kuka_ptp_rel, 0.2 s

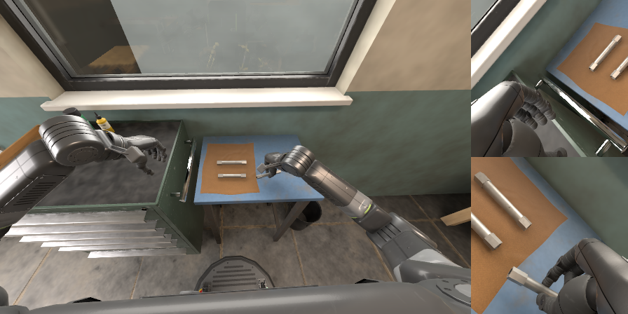R joints 30 39 -41 116 27 -79 39, 448 -165 52, -1 0 -100, 98 19 -1, 1, tips 15 35 124, 17 57 125, 6 45 63, -10 43 55, -22 42 51. L joints 42 61 -31 133 61 -85 35, 391 231 207, 0 0 -100, -94 33 0, 40, tips 15 -19 124, 21 -74 125, 4 -74 125, -12 -75 122, -27 -77 109. Torso joints 362. Base. Head -3 49. Camera 71 -4 599, 65 -3 -76, -5 -100 0

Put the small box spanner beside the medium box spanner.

R: PTP_REL {A1 3.08, A2 -8.41, A3 -3.18, A4 -4.09, A5 -6.62, A6 -4.77, A7 4.41}
R: GRIP(0.0)
